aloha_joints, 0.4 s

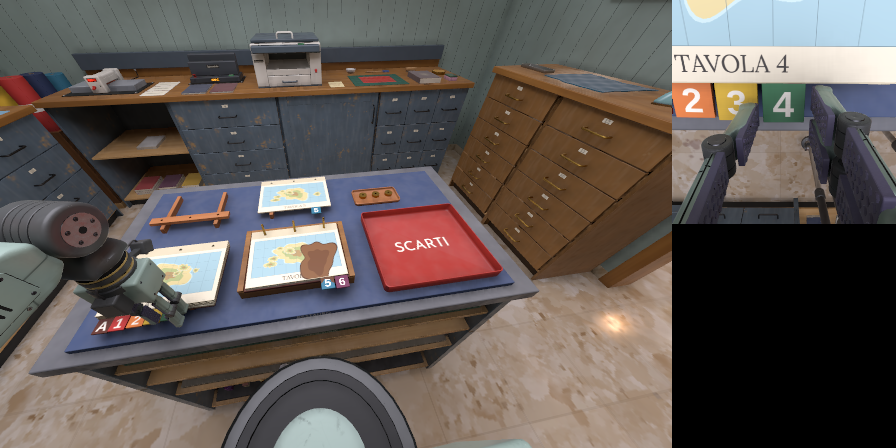R joints -113 101 76 124 73 95 -12, 476 292 909, 0 0 -100, 0 -100 0, 38. Torso joints 618. Base. Camera 236 -13 1350, 70 -11 -71, -16 -99 0
[-1.976, 1.765, 1.334, 2.158, 1.277, 1.655, -0.216, 0.32, 0.618, 0.000, 0.000, 0.000]

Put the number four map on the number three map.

[-1.970, 1.793, 1.285, 2.151, 1.226, 1.678, -0.230, 0.32, 0.618, 0.000, 0.000, 0.000]
